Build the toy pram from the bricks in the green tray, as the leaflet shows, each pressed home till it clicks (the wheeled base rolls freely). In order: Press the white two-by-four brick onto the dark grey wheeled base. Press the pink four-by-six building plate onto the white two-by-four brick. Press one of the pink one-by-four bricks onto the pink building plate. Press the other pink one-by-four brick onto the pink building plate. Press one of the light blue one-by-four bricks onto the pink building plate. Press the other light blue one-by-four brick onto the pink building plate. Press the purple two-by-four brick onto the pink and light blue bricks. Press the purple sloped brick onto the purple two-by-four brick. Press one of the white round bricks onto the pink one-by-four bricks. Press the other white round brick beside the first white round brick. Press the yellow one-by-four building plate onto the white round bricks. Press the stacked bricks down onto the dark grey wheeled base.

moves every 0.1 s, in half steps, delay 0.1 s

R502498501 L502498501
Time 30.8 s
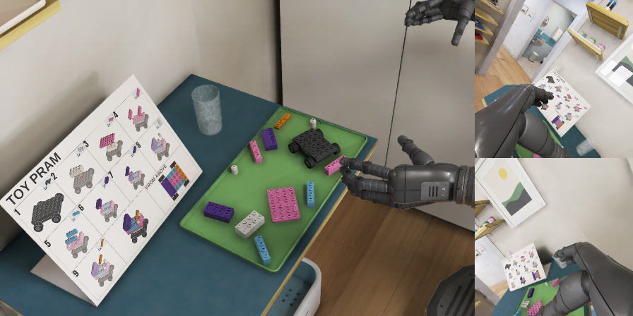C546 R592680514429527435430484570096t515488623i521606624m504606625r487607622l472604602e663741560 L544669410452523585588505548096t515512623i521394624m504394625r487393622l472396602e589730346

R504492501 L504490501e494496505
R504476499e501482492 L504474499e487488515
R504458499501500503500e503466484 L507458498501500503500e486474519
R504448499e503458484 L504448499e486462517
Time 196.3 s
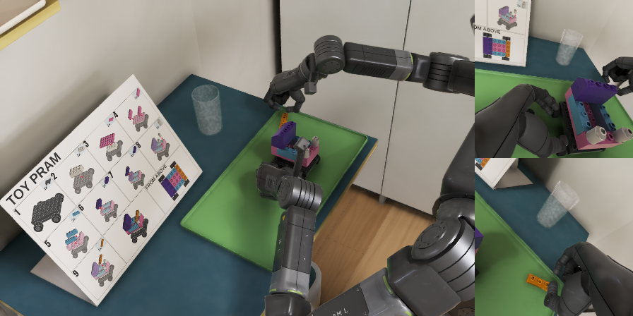C546 R510748529496600502405496530004t517533606i518561608m506543574r491540566l479539559e611722527 L508748474536564568592489462044t516483624i524423625m507423625r490460566l479461559e504735356

R503504499499490502500
hold
hold
R499512497
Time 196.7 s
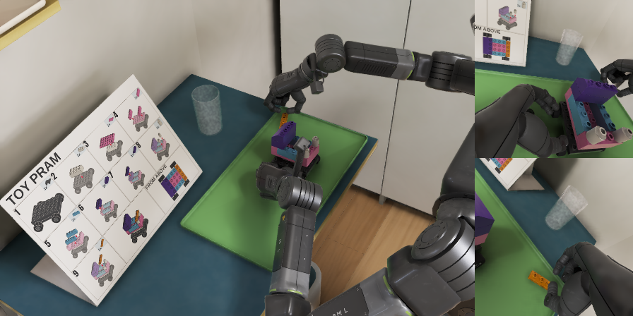C546 R510750529495600501402495520004t517533606i518561608m506543574r491540566l479539559e612722528 L508748474536564568592489462044t516483624i524423625m507423625r490460566l479461559e504735356

R499526497
R501528498
R500522500
R500514500
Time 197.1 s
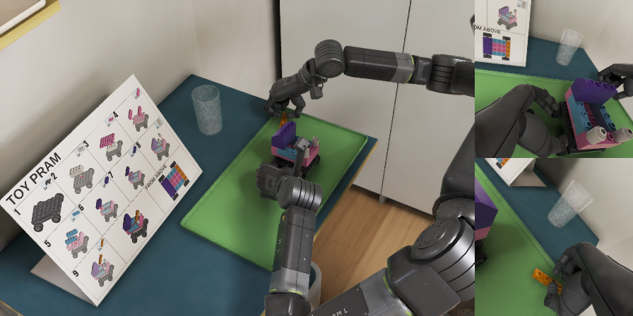C546 R510754529495600501402495520004t517533606i518561608m506543574r491540566l479539559e612724527 L508748474536564568592489462044t516483624i524423625m507423625r490460566l479461559e504735356

R501508498
R503502499
hold
Lt494499500
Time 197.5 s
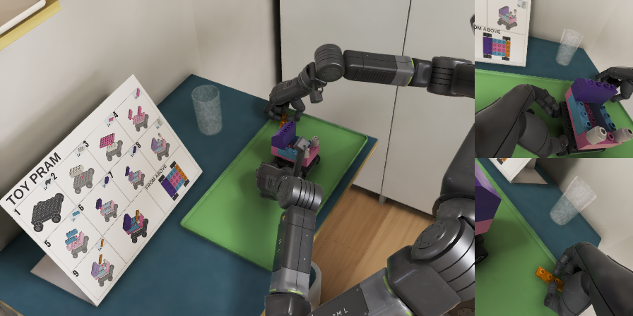C546 R510756529495600501402495520004t517533606i518561608m506543574r491540566l479539559e613724526 L508748474536564568592489462044t516483624i524423625m507423625r490460566l479461559e504735356

hold
R500498500
hold
Rt500505500i500495500
hold
Ri501495500
Rt501500499i500499499
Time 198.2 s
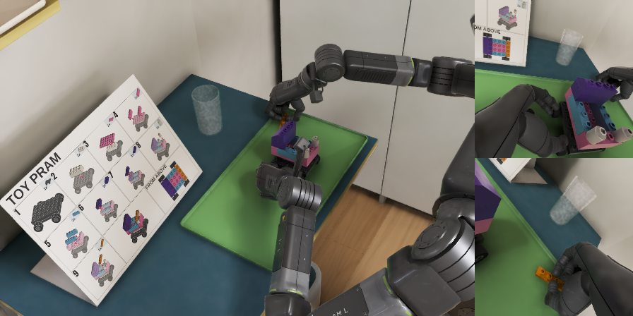C546 R510756529495600501402495520000t517536606i518558608m507543574r491540566l479539559e613724526 L508748474536564568592489462044t516483625i524423625m507423625r490460566l479461559e504735356

Rt501502498i501497498m500500498r499501498l500501498
Rt501503498i501497498m500500497r500500497l501500497
Rt500499501i500499501m500500501r500500501l500500501
Ri500501501r500500502
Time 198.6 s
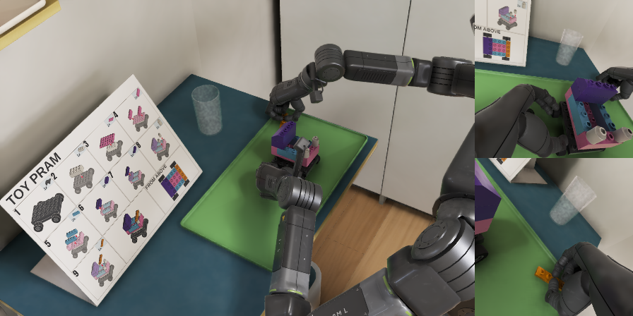C546 R510756529495600501402495520000t518538605i519555607m507543572r490540564l479539558e613724526 L508748474536564568592489462044t516483625i524423625m507423625r490460566l479461559e504735356

Rt500501500i500499500m500500501r500501501l500500501
Rt501505498i501495498m500500497r500500497l500500498 Lt494500499
Rt501507497i501493497r500500497l501500497
Rt499500500i499500500m500500501r500500501l500500501
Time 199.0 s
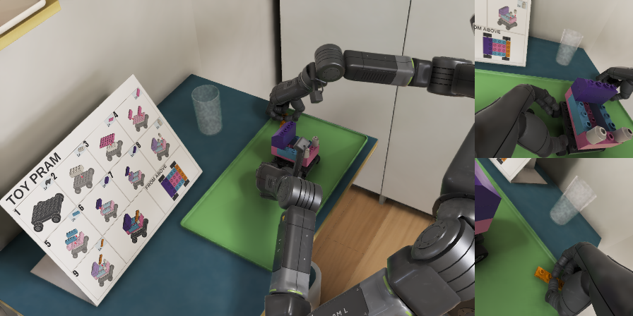C546 R510756529495600501402495520000t518538606i519554607m507543573r490540565l479539559e613724526 L508748474536564568592489462044t516483625i524423625m507423625r490460566l479461559e504735356

Rt500503499i500498499m500500501r500500501l500500501
Rt501506497i501496497m500501498r500501498l500501499
Rt501504498i501496498m500500497r500500497
Rt500503498i500497498m500500497r500500497l501501497 L499496496498506506500t498495500i500505500m500505500
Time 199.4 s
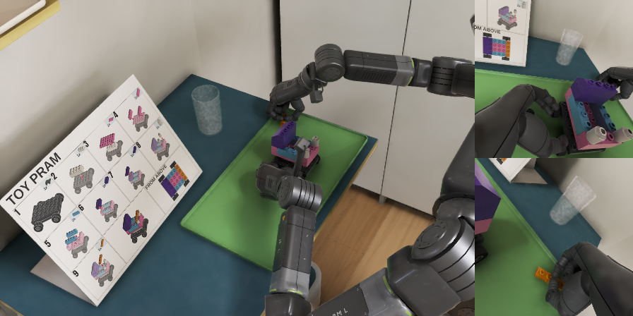C546 R510756529495600501402495520000t517538606i519554607m507543572r490540564l479539558e613724526 L508748474536564568592489462045t516483624i524424625m507423625r490460566l479461559e504735356

Rm500500497r500500497 L497480491496518513500t499495500
Rt501503498m500500497l500500498 L492466487496528518500
R501498498m500500497r500500497l500500498 L494456487496532520500t501493499i500503499m500503499r500500499e462442486
L495454488496530520500t502481496i499509498m499509497r500500497l500500498e463440490
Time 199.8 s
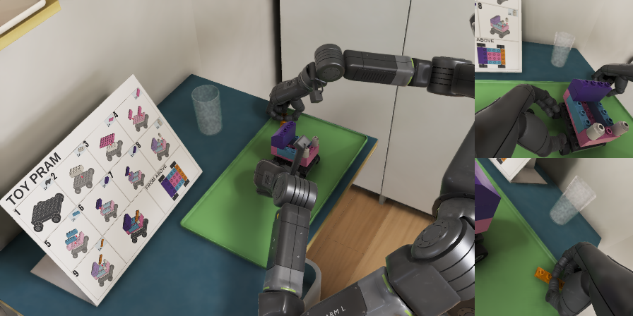C546 R510756529495600501402495520000t517538606i519554607m507544568r490540560l479540555e613724526 L507744473539568562587495451036t514479624i524428625m507428625r490460566l479461559e501730354

Rm500501497r499501498l500501498 L497452491496530518500t501499500i500501500m500501500r499500500l500501500e468444494
L498452493495530517500t500505501i500498501m500498501r500500501l500500501
L501452498494530519500
Rr500501499l500500499 L504454501496530520500
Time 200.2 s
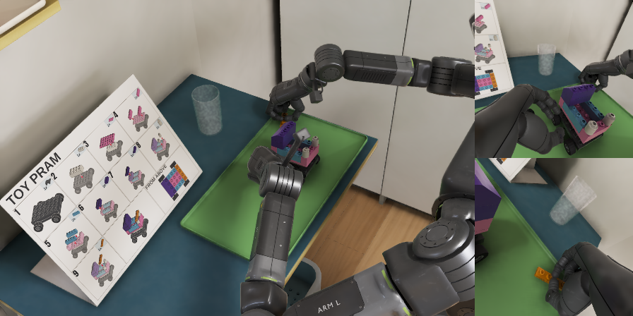C546 R510756529495600501402495520000t517538606i519554607m507544565r490541558l478541553e613725526 L506735471541575551574504433027t516473623i523431625m506431625r490460566l479461559e494718353

L505456504496530518500i500499500
L508458507495532517500
L511462512495530517500
L512466514496530518500
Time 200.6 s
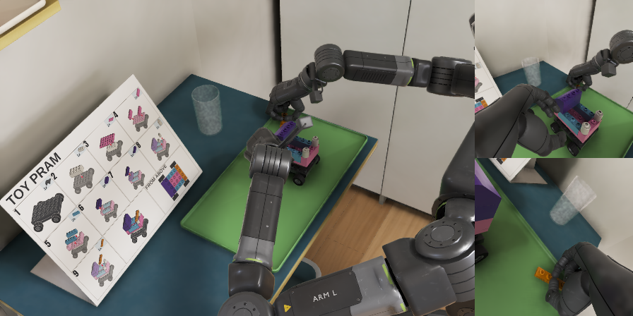C546 R510756529495600501402495520000t517538606i519554607m507545564r490542557l478541552e613725526 L507726471541583539556511418033t515477624i523429625m506429625r490460566l479461560e490709356

L515470518496530518500
L517476520496530520500
L518484523494530519500
L519488525495530517500
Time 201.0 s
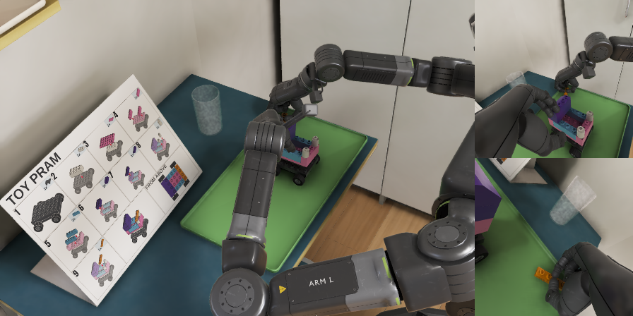C546 R510756529495600501402495520000t517538606i519554607m507545564r490542557l478541552e613725526 L510721475536589527535514407033t515477624i523429625m506429625r490460566l479461560e487704364

L519492525496530518500
L518496523496530518500
L517500520496530518500
L517506518496530518500
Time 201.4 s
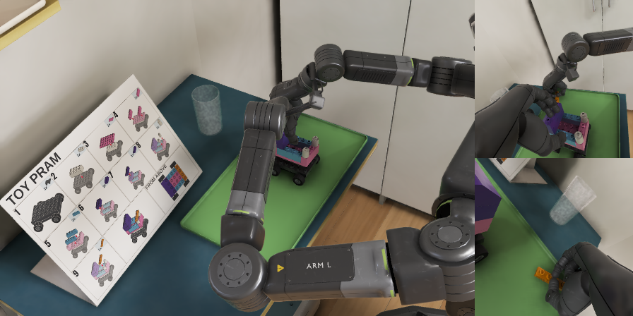C546 R510756529495600501402495520000t517538606i519554607m507545564r490542557l478541552e613725526 L513720480529594516511514402033t515477624i523429625m506429625r490460566l479461560e487700374

L516508516496528520500
L514510515496528520500e503484537
Re499492504 L512514514495530517500
L509516511495530517500
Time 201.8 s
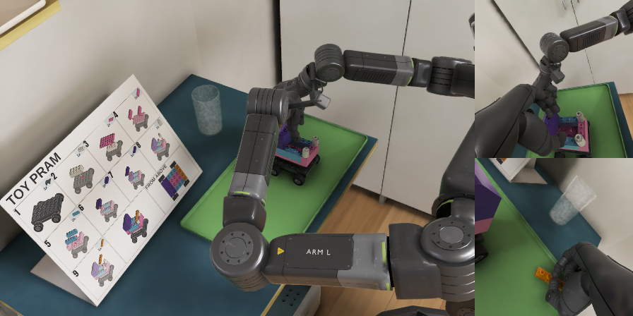C546 R510756529495600501402495520000t517538606i519554607m507545564r490542557l478541552e613725526 L516722483518598508488510401033t515477624i523429625m506429625r490460566l479461560e488698382

L510520507496530518500
L507522504496530518500
L506520502496530518500
L504518499498522514500
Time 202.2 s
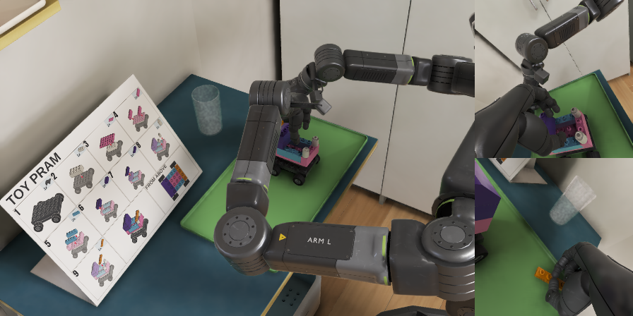C546 R510756529495600501402495520000t517538606i519554607m507545564r490542557l478541552e613724527 L517726486506600502465504406033t515477624i523429625m506429625r490460566l479461560e489697389

L503520499498512508500
L501516498
hold
hold
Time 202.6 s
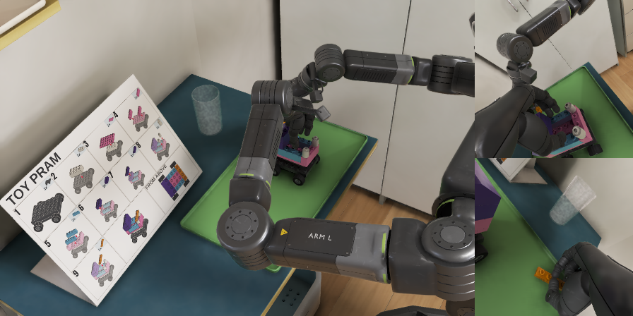C546 R510756529495600501402495520000t517538606i519554607m507545564r490542557l478541552e613724527 L518731486500600499454499411033t515477624i523429625m506429625r490460566l479461560e490697391

hold
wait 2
L499498496
hold
hold
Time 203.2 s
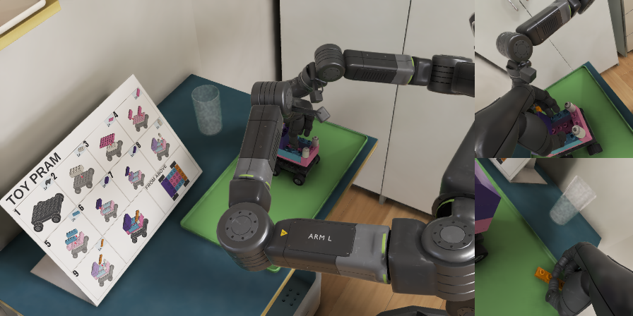C546 R510756529495600501402495520000t517538606i519554607m507545564r490542557l478541552e613724527 L517731486500600499455500411033t515477624i523429625m506429625r490460566l479461560e490698391

hold
L499504497
L499510497
L497512495
L497508495
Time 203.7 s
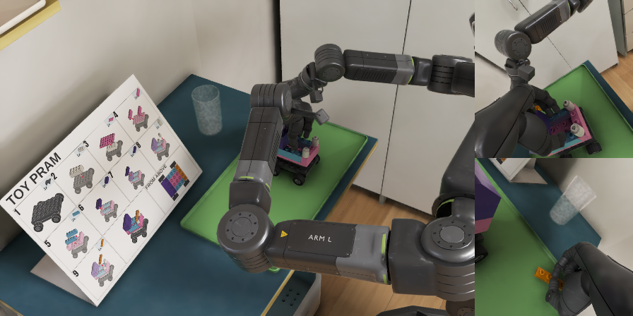C546 R510756529495600501402495520000t517538606i519554607m507545564r490542557l478541552e613724527 L517732486500600500455500411033t515477624i523429625m506429625r490460566l479461560e490698390

L498510493
L498512493t500501501
L500514494
L500518494
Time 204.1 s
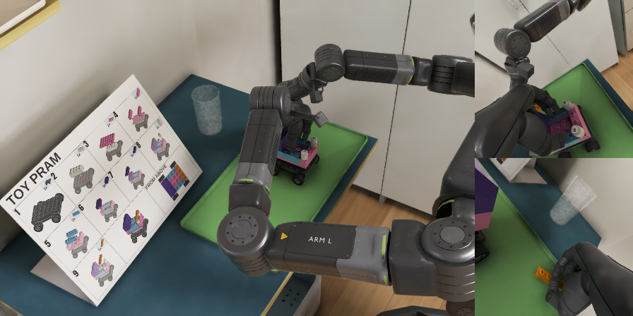C546 R510756529495600501402495520000t517538606i519554607m507545564r490542557l478541552e613724527 L516733485500600500455500411034t515478624i523429625m506429625r490460566l479461560e490699390

L500522494m500499501
L500528494
L500532494498500499500
L500536494m500498501
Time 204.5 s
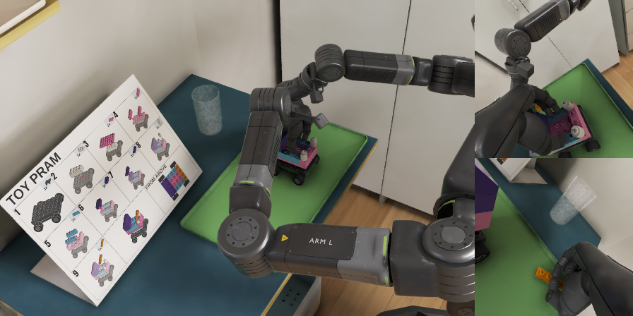C546 R510756529495600501402495520000t517538606i519554607m507545564r490542557l478541552e613724527 L516733485499600501455501411034t515478625i523429625m506430624r490460566l479461560e490699389

Lt501499500r499500500
Lm500498502
L499528496
L499518496m500498502
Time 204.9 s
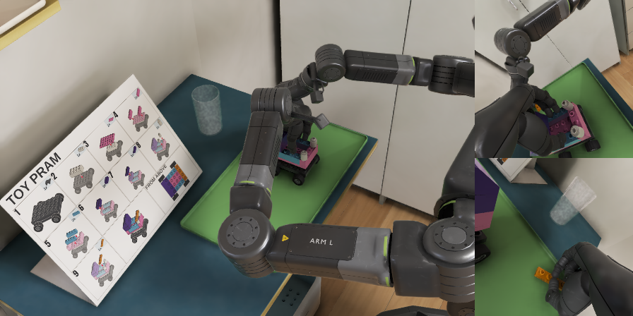C546 R510756529495600501402495520000t517538606i519554607m507545564r490542557l478541552e613724527 L516733485499600501455500411034t515478624i523429625m506429624r490460566l479461560e490699389

L499510496r500499500
L499502496m500497502
L500496494
Rt500502499i500498499 L502494494m501497502
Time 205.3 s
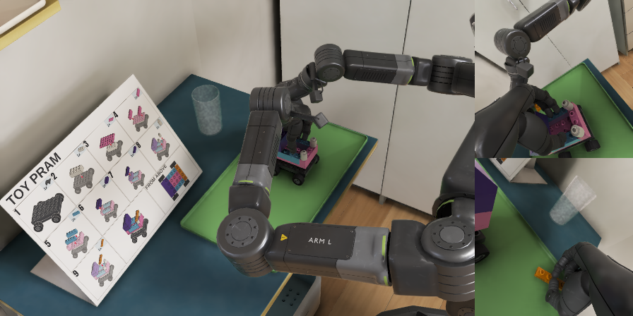C546 R510757529495600501402495520000t517538606i519554607m507545564r490542557l478541552e613724527 L516733485500600500455500411034t515477624i523429625m506429625r490459566l479461560e490699389

Rm500500501r500500501l501500501
Rt501502499 L503496499
hold
Lm499500500
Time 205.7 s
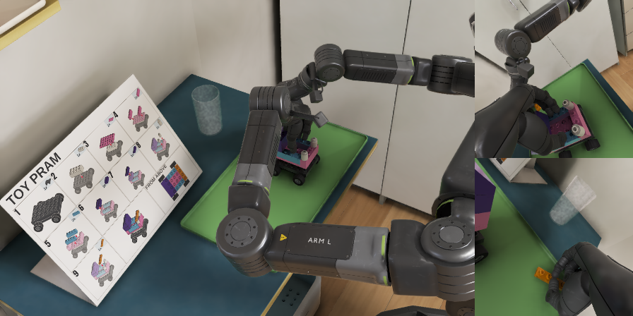C546 R510756529495600501402495520000t517538606i519554607m507544565r490542558l479541553e613724527 L516732484500600500455500411035t515477624i523429625m507427627r490459566l479461560e490699389

Lm499502499
L501502498
L501506498
L501510498
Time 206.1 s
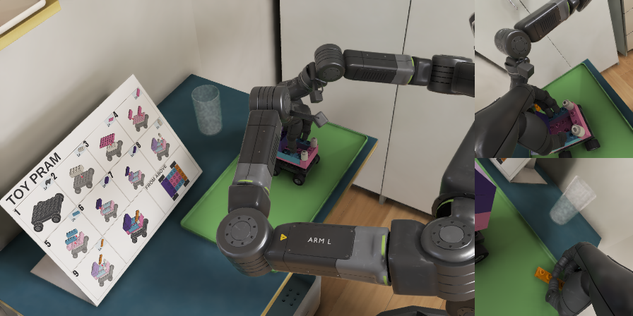C546 R510756529495600501402495520000t517538606i519554607m507544565r490542558l479541553e613724527 L516733484500600500455500411034t515477624i523429625m506428626r490459566l479461560e490699389

L501512498
L501516498497500501500r500501500
L499520496496500501500
L499524496494500500500m501498501
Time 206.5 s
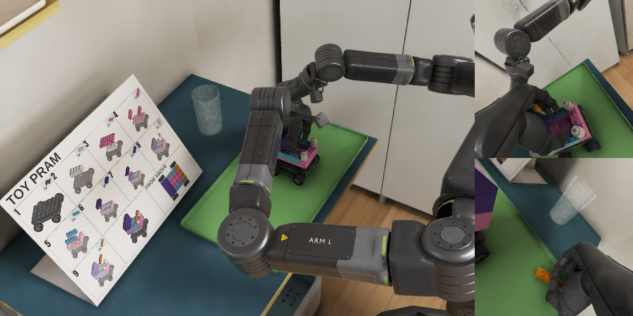C546 R510756529495600501402495520000t517538606i519554607m507544565r490542558l479541553e613724527 L517733485499600500455500411034t515478624i523429625m506430625r490460566l479461560e490699389

L499528496t499500500
L499534496496500501500r501500500
L500536494494500500500
L500538494494500500500
